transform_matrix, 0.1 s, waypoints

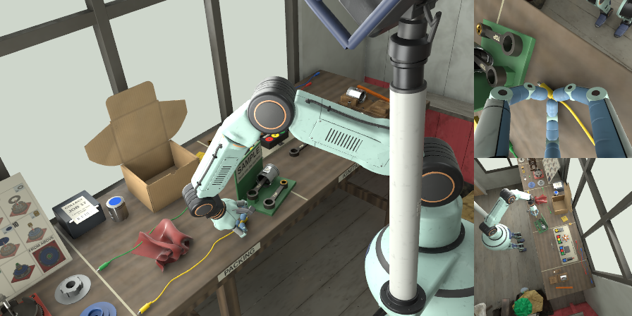R 452 165 5, 4 -57 -82, -5 82 -57, 9, tips 0 -18 133, 10 3 133, -9 4 133. Base. Camera -290 789 947, 62 -53 -58, -71 -70 -11
matrix: -0.998 -0.045 0.039 0.452 -0.059 0.823 -0.565 0.165 -0.007 -0.567 -0.824 0.005; gripper: 0.009; thumb: 0.000 -0.018 0.133; index: 0.010 0.003 0.133; middle: -0.009 0.004 0.133
base: 0.000 0.000 0.000

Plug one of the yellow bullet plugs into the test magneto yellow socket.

matrix: -0.997 -0.054 0.046 0.452 -0.071 0.825 -0.561 0.165 -0.007 -0.563 -0.826 0.016; gripper: 0.000; thumb: 0.000 -0.013 0.130; index: 0.004 0.002 0.128; middle: -0.003 0.002 0.128
